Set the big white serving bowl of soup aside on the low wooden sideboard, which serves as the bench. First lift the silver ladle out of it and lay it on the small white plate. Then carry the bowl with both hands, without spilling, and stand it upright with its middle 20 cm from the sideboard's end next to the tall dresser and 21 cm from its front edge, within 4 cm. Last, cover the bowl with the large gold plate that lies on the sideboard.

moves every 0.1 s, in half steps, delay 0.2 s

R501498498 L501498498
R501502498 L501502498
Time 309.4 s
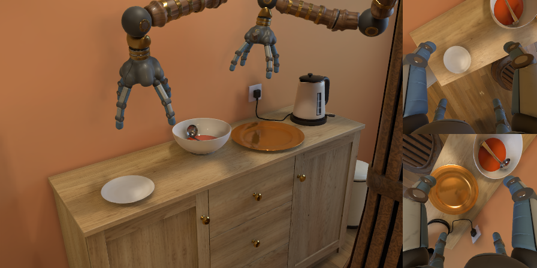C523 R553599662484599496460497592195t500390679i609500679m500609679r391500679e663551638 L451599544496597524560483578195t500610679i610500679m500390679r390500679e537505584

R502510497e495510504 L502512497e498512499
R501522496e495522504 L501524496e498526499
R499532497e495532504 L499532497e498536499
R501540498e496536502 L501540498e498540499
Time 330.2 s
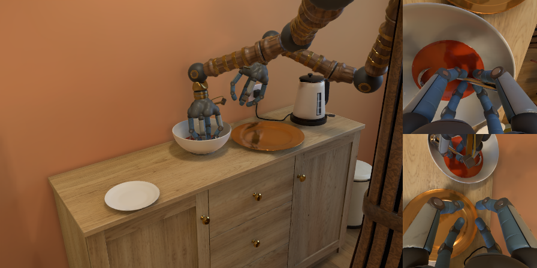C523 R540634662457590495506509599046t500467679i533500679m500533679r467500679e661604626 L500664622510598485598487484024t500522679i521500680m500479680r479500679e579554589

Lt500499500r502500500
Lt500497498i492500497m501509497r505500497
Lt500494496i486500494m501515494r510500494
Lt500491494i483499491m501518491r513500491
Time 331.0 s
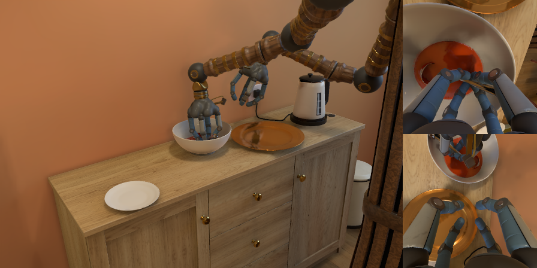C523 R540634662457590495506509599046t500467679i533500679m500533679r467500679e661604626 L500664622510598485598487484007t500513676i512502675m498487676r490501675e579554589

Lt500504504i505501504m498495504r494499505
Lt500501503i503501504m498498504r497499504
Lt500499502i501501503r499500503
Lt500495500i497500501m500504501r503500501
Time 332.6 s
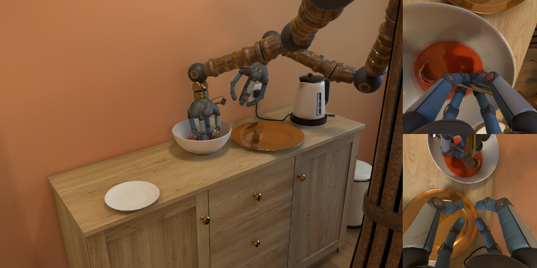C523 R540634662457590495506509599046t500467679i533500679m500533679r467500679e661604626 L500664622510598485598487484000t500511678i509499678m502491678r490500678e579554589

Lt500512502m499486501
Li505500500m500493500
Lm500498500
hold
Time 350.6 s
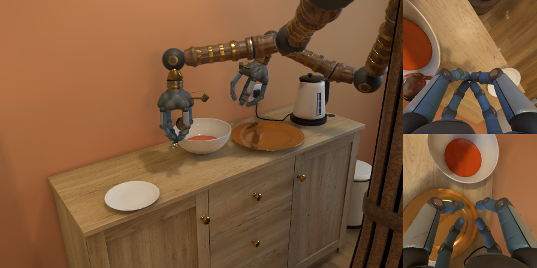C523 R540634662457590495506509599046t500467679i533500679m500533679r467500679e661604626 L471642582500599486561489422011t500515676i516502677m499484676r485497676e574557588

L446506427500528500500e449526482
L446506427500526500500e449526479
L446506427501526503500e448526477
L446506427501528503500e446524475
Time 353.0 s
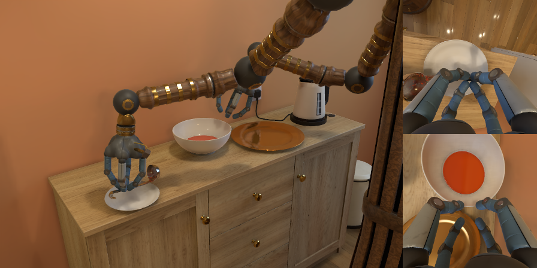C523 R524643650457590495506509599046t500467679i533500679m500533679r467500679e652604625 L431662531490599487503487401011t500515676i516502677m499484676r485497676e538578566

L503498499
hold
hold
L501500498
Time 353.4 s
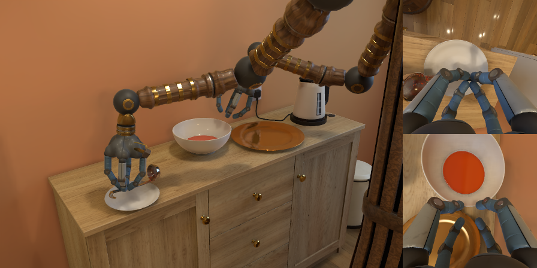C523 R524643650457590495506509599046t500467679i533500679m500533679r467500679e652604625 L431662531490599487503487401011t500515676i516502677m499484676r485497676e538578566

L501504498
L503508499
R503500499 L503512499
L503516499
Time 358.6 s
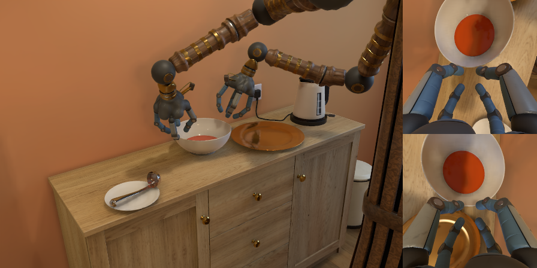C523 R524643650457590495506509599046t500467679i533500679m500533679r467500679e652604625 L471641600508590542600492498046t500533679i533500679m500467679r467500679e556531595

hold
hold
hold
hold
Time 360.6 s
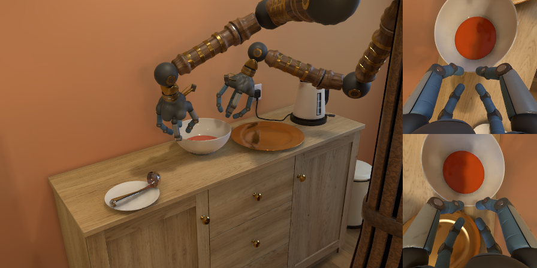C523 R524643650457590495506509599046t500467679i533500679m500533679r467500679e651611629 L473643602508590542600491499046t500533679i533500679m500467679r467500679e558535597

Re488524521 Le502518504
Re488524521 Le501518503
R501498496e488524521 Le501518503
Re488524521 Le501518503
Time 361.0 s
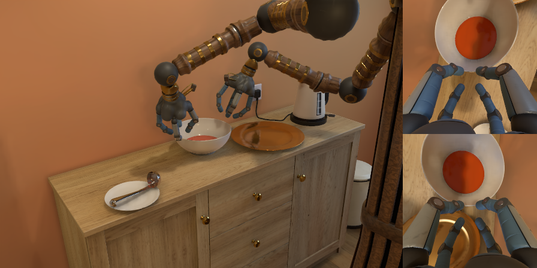C523 R524643650457590495506508599046t500467679i533500679m500533679r467500679e649617633 L473643602508590542600492500046t500533679i533500679m500467679r467500679e560538598

Re488522521 Le502520501
Re489518519 L501500498e500518500
Re490516515 Le499514502
R499500497e491514513 Le497514501
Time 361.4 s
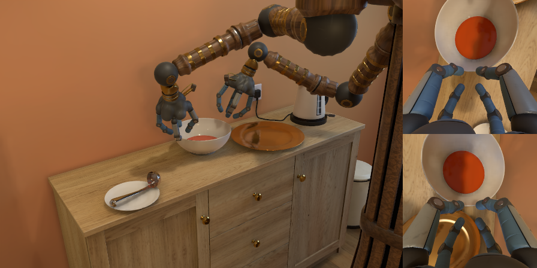C523 R524643650457590495506509599046t500467679i533500679m500533679r467500679e647623636 L473643602508590542600492500046t500533679i533500679m500467679r467500679e561542598

Re492510512 Le497512501
hold
Re495504507 L499500497e496508499
hold
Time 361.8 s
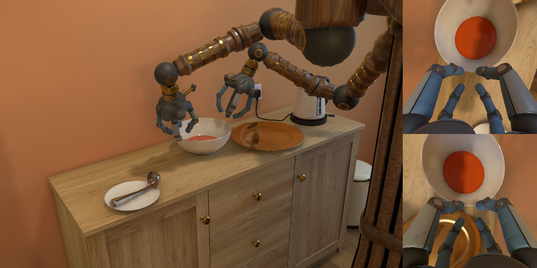C523 R524643650457590495506509599046t500467679i533500679m500533679r467500679e646626639 L473643602508590542600492499046t500533679i533500679m500467679r467500679e562544599

hold
hold
hold
R498506496 L500508500
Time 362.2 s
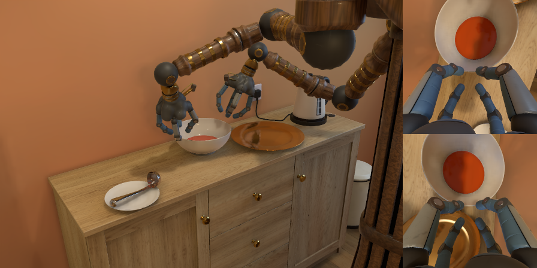C523 R524643650457590495506509599046t500467679i533500679m500533679r467500679e646627640 L473643602508590542600492499046t500533679i533500679m500467679r467500679e562545599

R493514495 L501516506
R488526497 L502524511
R483534496 L503534514
R480540494 L504542515502498501500
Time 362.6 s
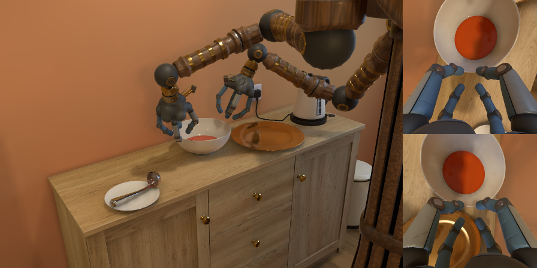C523 R523645650457590495506509599046t500467679i533500679m500533679r467500679e645628639 L473645603508590542600491499046t500533679i533500679m500467679r467500679e562546599

R479544495 L503544517
R480540494 L503540517e492520497
R483534496 L504534515
R488526497e496500499 L502526511
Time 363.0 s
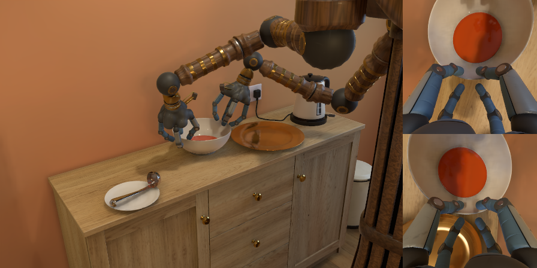C523 R519654650457590495506509599046t500467679i533500679m500533679r467500679e644629636 L473654607507590543600492500046t500533679i533500679m500467679r467500679e563551598

R492518497 L503518507
R497508498 L502508501
hold
hold
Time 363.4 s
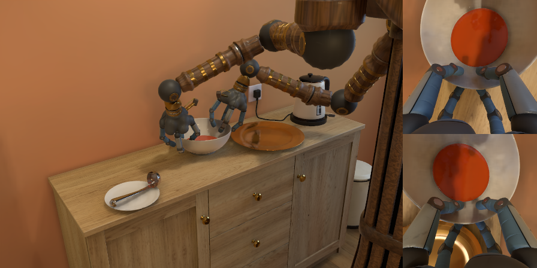C523 R516660649457590495506509599046t500467679i533500679m500533679r467500679e643630635 L474660610507590543600492500046t500533679i533500679m500467679r467500679e562554598

Rt500503500i497500500m500497500r503500500 Lt500497500i497500500m500502500r502500500
Rt500505500i495500500m500495500r505500500 L501498498t500494500i495500500m500505500r504500500
Rt500505500i495500500m500495500r505500500 Li495500500r504500500
Rt500505500i495500500m500495500r505500500 Lt500494500i494500500m500505500r505500500
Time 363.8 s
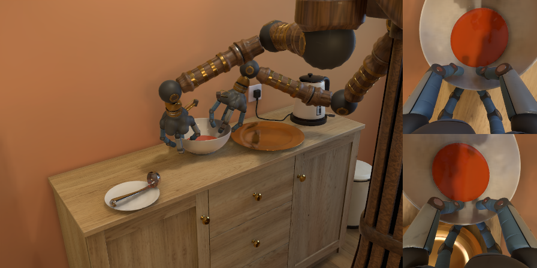C523 R516660649457590495506509599045t500468679i532500679m500532679r468500679e643630635 L474660610507590543600492500045t500532679i533500679m500467679r467500679e563554598

Rt500505500i495500500m500495500r505500500 Lt500494500i494500500m500505500r505500500
Rt500505500i495500500m500495500r505500500 Lt500494500i494500500m500505500r505500500
Rt500505500i494500500m500494500r506500500 Lt500494500i494500500m500505500r505500500
Rt500505500i494500500m500494500r506500500 Lt500494500i494500500m500505500r505500500
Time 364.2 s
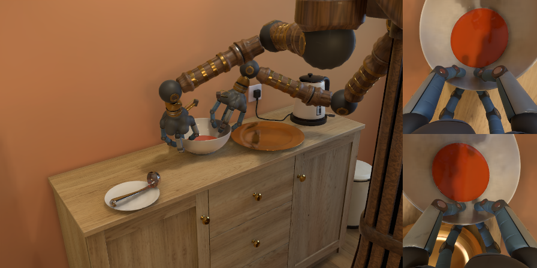C523 R516660649457590495506509599032t500475679i526500679m500526679r474500679e643630635 L474660611507590543600492500032t500525679i526500679m500473679r473500679e563554598

Rt500505500i494500500m500499500r506500500 Lt500494500i494500500m500505500r505500500
Rt500505500i494500500m500500499r506500500 Lt500494500i494500500m500506500r505500500
Rt500505500i494500500r506500500 Lt500494499i493500499m500500499r505500500
Rt500505500i494500499r506500499 Lt500499499i493500499r505500500
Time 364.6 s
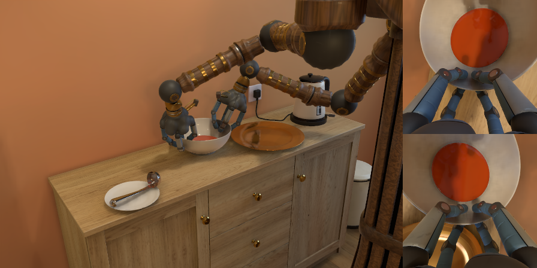C523 R516661649457590495506509599022t500481679i520500679m500522680r480500679e643630635 L474660611507590543600492500020t500517679i519500680m500478679r478500679e563554598

Rt500505499i493500499r507500499 Li493500499m501499499r506500500
Rt500500499i494500499r502500499 Li499500500r506500500
Rt500502499i499500499m501498499r503500498 Lt500499499i498500498m501502499r502500498
Rt500509495i489500493m501486493r514499492 Lt500491496i487499492m501513494r512500492
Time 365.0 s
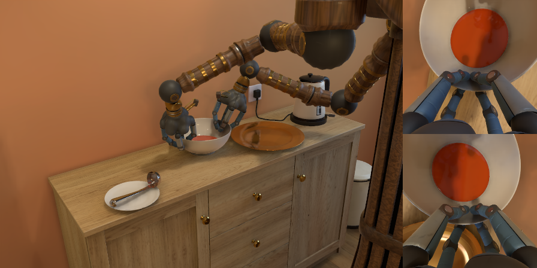C523 R516660649457590495506509599018t500486679i513500679m499524679r485500680e643630635 L474660611507590543600492500017t500515679i513500680m499478679r483500680e563554598

Rt500517490i479501485m500476486r525499484 Lt500484491i475499484m501524486r523500484
Rt500521487i472501480m500470481r531499478 Lt500480487i470499479m501529481r529500480
Rm502473483r529498479 Lm502526483r528501481
Ri474500481m504476485r528496480 Lm504524484r526503482
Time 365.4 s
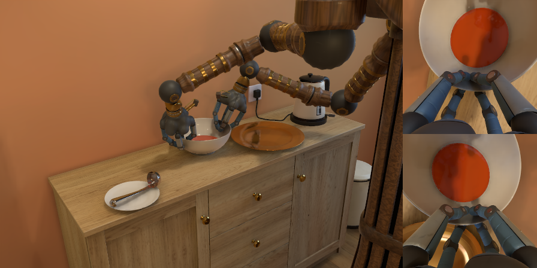C523 R516661649457590495506509599013t500488678i510500677m498520678r488501678e643630635 L474661611507590543600492500011t500512678i510501678m498481678r486499678e563555598

Rm505477485 Lt500483489i473500481m505523485
Rr528495480
hold
hold
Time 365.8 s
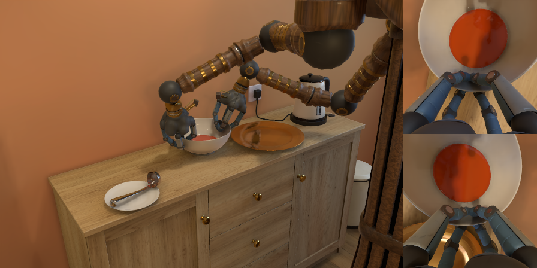C523 R515661649457590494506509599009t500489677i509500677m496518677r489503678e643631635 L474661611508590543600491500008t500511677i510500678m497483677r488498677e562555598

R503490499m506477485r528494480 L498490496m506523485r526505482
R503484499 L498484496
R502476501 L498476496
R503470499 L499470494
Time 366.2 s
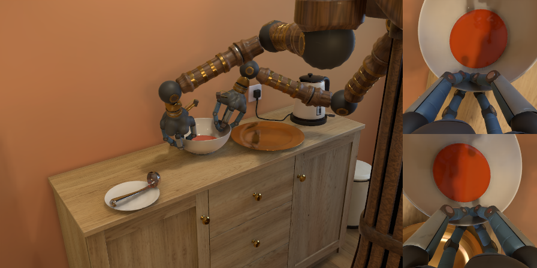C523 R515661649457590494506510599009t500489677i509500677m497518677r489503678e643631635 L474661611508590543600491500008t500511677i510501678m497483677r488498677e562554598

R504462498t499518488m507477485r528493479 L499464494m507522485r526505482
R503462499 L499462494
R503470499t499518488r528492479 L499468494
R503478499 L498478496m508522485r525506482
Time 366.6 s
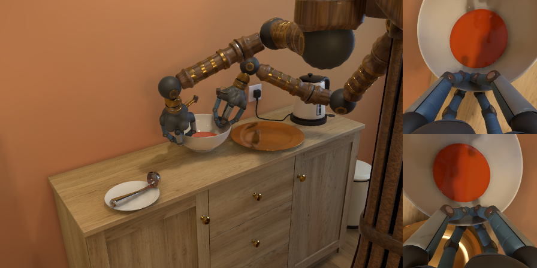C523 R515656649457590494506509599009t500489678i509500677m497517677r489502678e642629636 L474656611508590543600491500008t500511677i510501678m497484677r488499677e563552598

Rt499518488m508478486r528492480 L498486496
hold
Rt499519488r528491480
Rt499519488 Lt499482488i472499480m509522486r525507483
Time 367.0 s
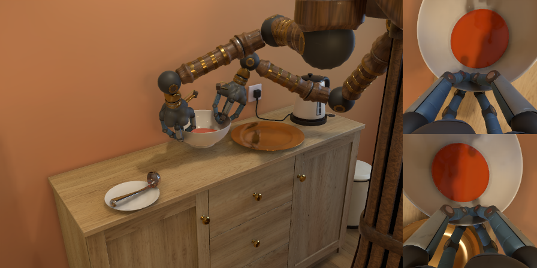C523 R515652649457590494506509599009t500489678i509500677m497517677r489502678e641628637 L474652611508590543600491500008t500511677i510501678m497484677r488499677e564550599

Rt499519487m509478486
R498492496t499519487 L493494493
R491492492503502499500t498519487m509479486r528490479 L488494489e484498499
R484494484t498519488e482488509 L479494481499502502500e473502496
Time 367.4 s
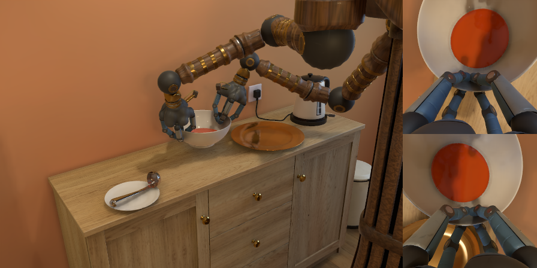C523 R515652649457590494506509599009t500489678i509500677m497517677r489502678e641628637 L474652611508590543600491500008t500511677i510501678m497484677r488499677e564550599

R475494476t498519488m509479487e474484509 L469492474e465508495
R464494471t498519488e465484505 L459494467t499482488m510522486r525508483e454510493
R457494463503502499500t498519488e456484504 L450494463e445512489
R447494457t498519488r528489480e448480501 L440492457499502502500e435514485
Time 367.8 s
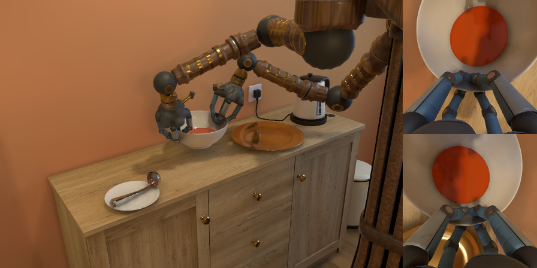C523 R511652646457590495507509599009t500489678i509500677m497517677r489502678e638627638 L470652608508590543600491499008t500511677i510501678m497484677r488499677e559550598

R439494451503502499500t498519487m510480487e440478500 L433492449e426516481
R435494446t498519487e435476496 L428494446t499481487i472498480m510521485r524509483e424516477
R434494445501502498500t498519487e434474494 L428494446501502503500e422516473
R434492448503504499500t498519487r528489479e434470491 L428492446e421514470
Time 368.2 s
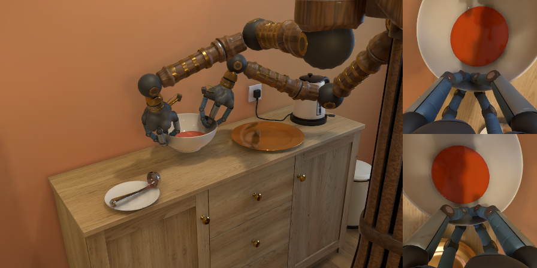C523 R499652637457590495508509599009t500489678i509499677m497517677r489502678e628623638 L457652599509590543600491498008t500511677i510501678m498484677r488499677e546552595

R435492446t498519487e434472486 L428492446499502502500t499481488m511521486e423514467
R435492446502502501500t498519487e433470485 L430494447e424514462
R437494447t498519487m511481487r528488479e432468483 L430494447501502503500e425514461
R436494449503502499500t498519487m511481488e431466477 L430492447499502504500e427512458
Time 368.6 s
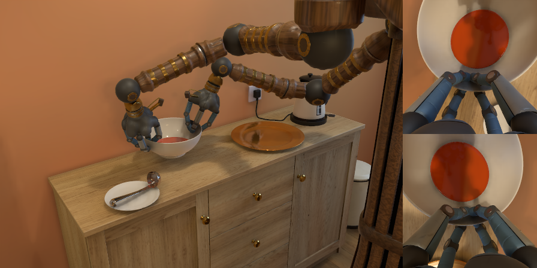C523 R484652625457590496510509599009t500489678i509499677m498517677r489501678e614618635 L441652588510590543599491496008t500511677i510501678m498484677r488499677e529555589

R436492449503504499500t498520487e430464474 L431492448t499481487m512520486r524510484e430510454
R437492447t498520487e433464471 L431490448499502502500e430512450
R437492447502502501500t497520487r528488479e433462466 L431490448e431512445
R437492447t497520487e431460463 L430492450499502504500e433510442
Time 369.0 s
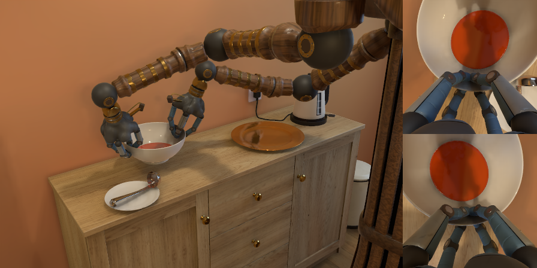C523 R468652614457590497512509599009t500489678i509499677m498517677r489501678e599612630 L425652577511590543599491495008t500511677i510501678m498484677r488499677e512557579

R437492450502502501500t497520487m511482488r528487479e432456458 L432492451e433510439
R437492450t497520487m512482488e431454453 L433492449t499481487r523511484e434510433
R440492449503502499500t497520487e432452446 L435492450499502504500t499481487m512520487e437510430
R448498455503502499500t497520487e438456445 L441496455t499480487e444512430
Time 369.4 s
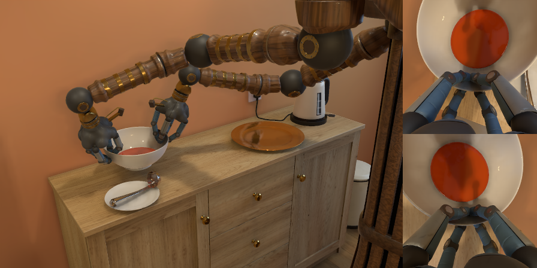C523 R453652602457590497513509599009t500489678i509499677m498517677r489501678e585604622 L409652566512590542599490493008t500511677i510501678m498484677r488499677e497559567

R454502461502502501500t497520487e447460447 L448500462t499480487m513520487e450514432
R464504471502502501500t497520487m512482489e455466452 L460504470t499480487e457516439
R474508477t497520487e463470455 L471508475501500503500t499480487e465516445
R484510484t497520487e470476462 L480510484t499480487r523512485e473518455
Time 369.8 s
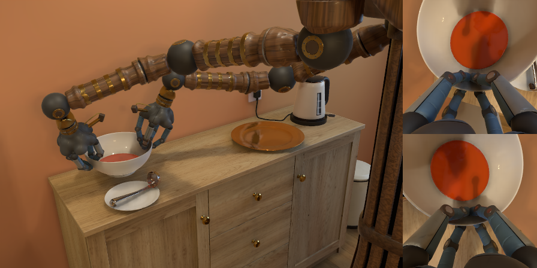C523 R439654591457590498514509599009t500488678i509499677m498517677r489501678e573595611 L395653556512590542599491492008t500511677i510501678m498484677r488499677e485561552

R491512489t497520487e477480467 L486512488t499480486m513519487e482518463
R499514497t497520486e484488474 L496512495t499480486e488516475
R506512499t497520486e487492484 L501510498498500503500t499480486e492514483
R507510500t497520487m513483489 L503506499t499480486e493512485
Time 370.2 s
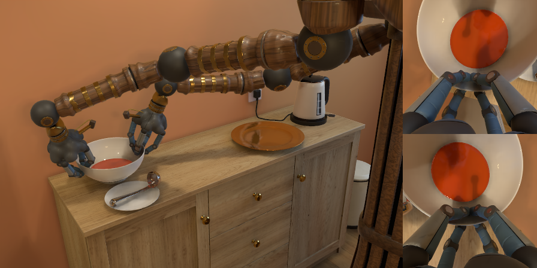C523 R434658587457590498515509599009t500488678i509499677m498517677r489501678e569592604 L389658552512590543599490491008t500511677i510501678m498484677r488500678e480564543

R506504502t497520487 L504502498t499480486i472497480m514519487r522513484
R506500502t497520487 L504498498t498480486
Rt497520487 Lt498480486
R507498500t497520487 Lt498480486r522513485
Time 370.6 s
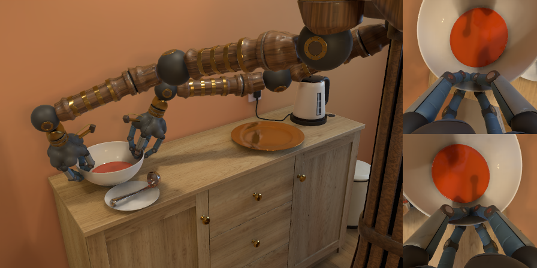C523 R433661587456590498515509599009t500489678i509499677m498517677r489501678e568593603 L389661552512590542599491491008t500511677i510501678m498484677r488500678e480566542

Rt497520487 L501496498t498480486
Rt497520487 Lt498480486
Rt497520487 Lt498480486
R506494499500500500500t497520487 L504492498500500500500t498480486
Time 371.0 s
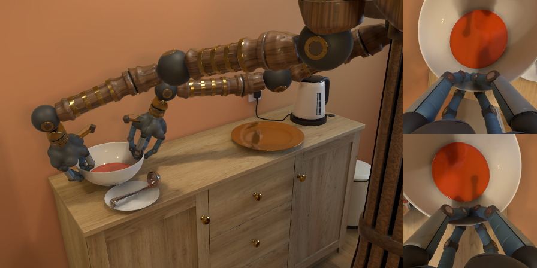C523 R433661587456590498515509598009t500489678i509499677m498517677r489501678e568593603 L389661552512590542599491491008t500511677i510501678m498483677r488500677e479566542

Rt497520487 Lt498480486r521513485
Rt497520487m514482489 Lt498480486m515519487
Rt497520487 Lt498480486
Rt496520487 Lt498480486
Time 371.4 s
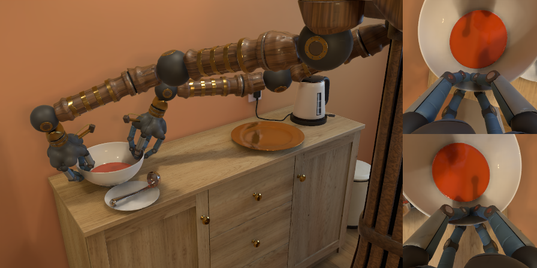C523 R433661587456590497515510598009t500489678i509499677m498517677r489501678e569593603 L389661552513590542599490491008t500511677i510501678m498483677r488499677e479566541

R506492499500500500500t496520487m514482488 L506492499500500500500t498480486
Rt496520487 Lt498480486i472498480
Rt500519487r528487480 Lt500481486i473497480
Ri475502482
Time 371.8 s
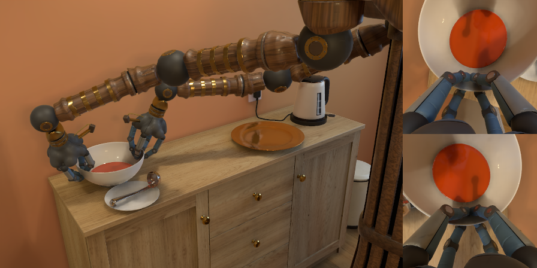C523 R433661587456590497515511598009t500489678i509499677m499517677r489501678e569593604 L389661552513590542599489492008t500511677i510501678m498484677r488499677e479566541

R506496499t500514490i481502486m505486491r522494485 L504496501t500486490i480497486m507516490r517505490
Rt500504497i495502496m504495498r508496496 Lt500496497i494498496m504505497r506504497
Rt500498500i503502500m500501500r499500500 Lt500502500i503498501m500499500r499500500
Rt500497500i504502501m501501500r499499500 Lt500503500i504498501m501499500r499501500
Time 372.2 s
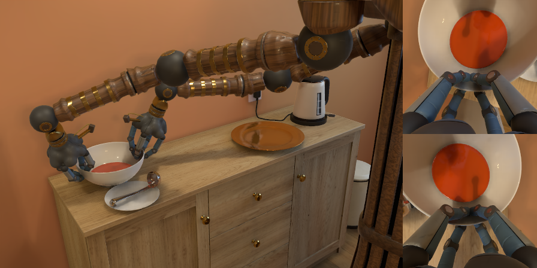C523 R433661587456590497515511598009t500489677i509499677m498517677r489502678e569593604 L389661552514590542599489492008t500511677i510501677m498484677r488499677e479566541

Rt500496500i504502501m501502500r498499500 Lt500503500m501499500r498501500
Rt500497500i503501500m502502499r498499499 Lt500503500i503498500m501498500r498501500
Rt500493500i508500500m502505499r493498499 Lt500507501i508499500m502494500r494501500
Rt500488501i514500501m503513500r485498500 Lt500513501i517500500m503486500r486502500
